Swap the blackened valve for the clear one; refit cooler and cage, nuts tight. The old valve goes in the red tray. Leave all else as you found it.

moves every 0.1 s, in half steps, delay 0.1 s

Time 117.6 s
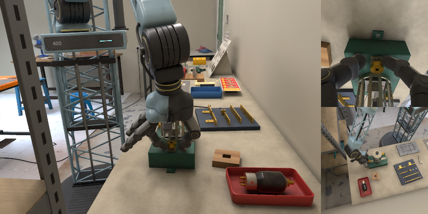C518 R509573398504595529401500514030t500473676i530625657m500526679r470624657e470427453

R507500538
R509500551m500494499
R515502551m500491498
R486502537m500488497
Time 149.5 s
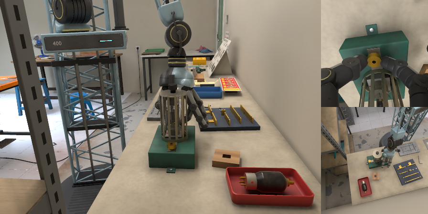C518 R512573444494598483591498459020t500476675i530595677m500520677r470602674e477399480

R500500500500508500500t500499500m500501500r500501500
Rr500499500
Rt500499500m500501500
R499500504498492499500t500499500
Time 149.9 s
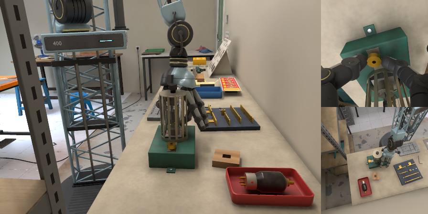C518 R512573444493598484588498453023t500475675i530595677m500522677r470601674e477399480

R500500506496486501500t500496500i500505497m500503500r500505497
R501500511494482504500m500504500
R501500511492480504500i500505498m500503500r500504498
R502500513491478503500i500512494r500508495e530496543
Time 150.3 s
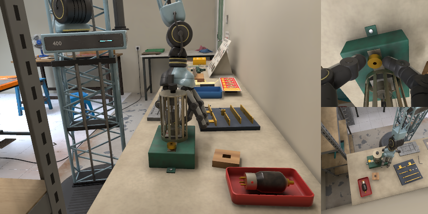C518 R512573445493598480592499462029t500472676i530599674m500525677r470605672e481399485

R501500515491476503500i500516490m500501500r500513491e534498551
R500500513491478503500i500515490m500501501r500511492
R500500513491478503500t500501500i500516487m500500501r500513489
R499500510493482502500i500511491m500499500
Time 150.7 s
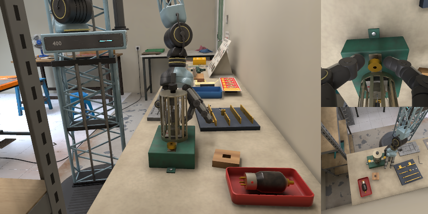C518 R513574448495596473597498478032t500471676i530615665m500526678r470617664e488398497

R498500508493486502500t500505499i500504497m500493498r500504496
Rt500502500i500503497m500499500r500505496
Rt500502499i500501500m500496499r500504496
R500500500500500500500t500499501i500502498m500502501r500506495
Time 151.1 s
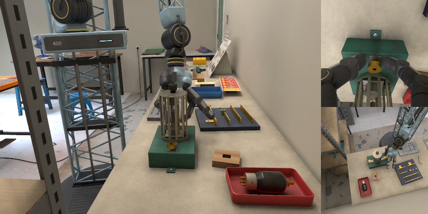C518 R513574449497595469599499486026t500474675i530623658m500523677r470620661e493399503

hold
R497500501t500499501
R480500504
R463500503
